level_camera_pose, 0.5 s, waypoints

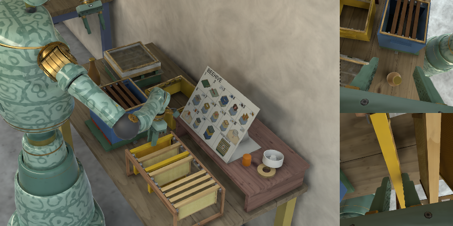R -73 1502 1639, -14 99 -9, 51 -1 -86, 21. L -335 1279 2150, 30 82 -49, -86 0 -51, 62. Base. Camera 1664, 0 64 77, 100 0 0
R482875660486599491551499414021 L416820787530582451414500449062 B500500500

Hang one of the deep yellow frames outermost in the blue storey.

R482876660485599491552500415000
